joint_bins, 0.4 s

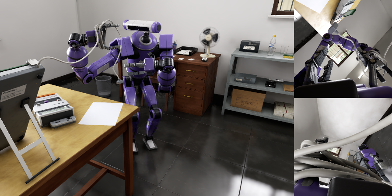R joints 63 66 35 96 130 -73 53, 581 -290 1215, 36 93 13, 12 9 -99, 101. L joints 87 -1 5 93 85 -97 109, 536 -220 1015, -36 -93 -12, 79 -37 49, 90. Torso joints 253. Camera 1815 -474 1376, -88 26 -40, 28 96 1

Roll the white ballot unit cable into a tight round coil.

128 128 128 128 128 128 128 207 128 128 128 128 128 128 128 179 128
